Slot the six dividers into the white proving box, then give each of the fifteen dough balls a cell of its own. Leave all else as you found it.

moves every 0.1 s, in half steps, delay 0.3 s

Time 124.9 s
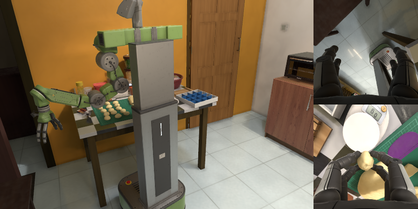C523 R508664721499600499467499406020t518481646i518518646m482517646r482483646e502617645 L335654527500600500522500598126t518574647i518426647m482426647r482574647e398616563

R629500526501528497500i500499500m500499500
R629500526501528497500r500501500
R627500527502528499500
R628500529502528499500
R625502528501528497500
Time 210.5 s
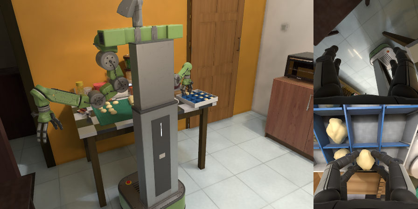C523 R561677737500600500415500448026t519478647i518520647m482521646r482480646e524622671 L335653527500600500522500598126t518574647i518426647m482426647r482574647e398616563

R476450491t500473500i500529500m500528500r500471500
R441452483m500523499r500476499
R406464473
R383480466
R376494465
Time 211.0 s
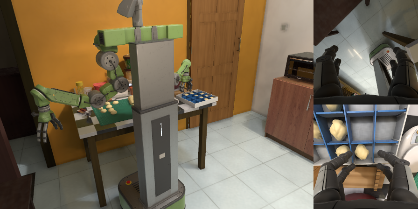C523 R558668736500600500414500448069t519456648i518541648m482541648r482459648e523620670 L335653527500600500522500598126t518574647i518426647m482426647r482574647e398616563

R376500465r500499500
R378502464
R378502464
R376502465
R376500465
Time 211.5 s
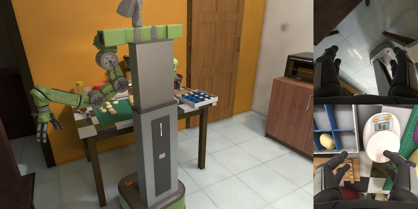C523 R526664728501600500414501448084t519450647i518550647m482550646r482450646e509624658 L335654527500600500522500598126t518574647i518426647m482426647r482574647e398616563

R376502465499502503500
R376502465
R376502465
R379502461
R379500457
